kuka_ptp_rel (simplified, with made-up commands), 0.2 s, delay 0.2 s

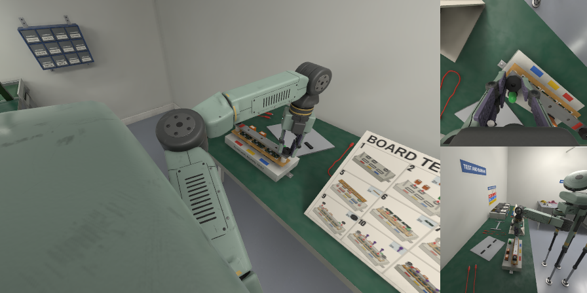R joints -79 104 81 92 75 98 -53, 678 277 124, 0 0 -100, -62 78 0, 29. Torso joints 618. Base. Head 52 41. Camera 208 66 536, 47 59 -66, 78 -62 0

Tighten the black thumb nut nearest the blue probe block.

PTP_REL {A1 -0.15, A2 0.62, A3 0.62, A4 0.06, A5 -0.44, A6 -0.64, A7 23.81}
GRIP(0.0)
